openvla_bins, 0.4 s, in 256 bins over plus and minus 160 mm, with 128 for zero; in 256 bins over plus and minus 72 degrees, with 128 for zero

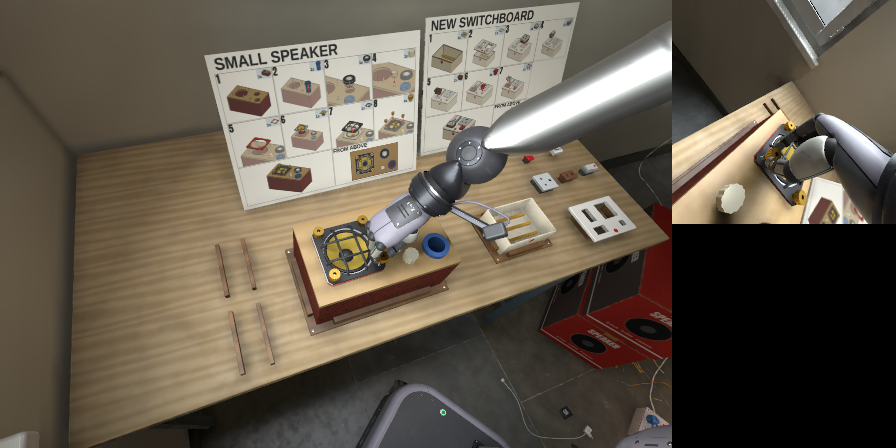R 74 48 532, -9 52 85, -90 32 -29, 6, tips 14 26 104, 14 51 106, 6 38 53, -8 36 47. Base. Camera 630, 9 -52 -85

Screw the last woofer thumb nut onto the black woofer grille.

127 131 133 128 128 128 0 128 128 128 128 128 128 128 128 128 128 128 128 128 128 128
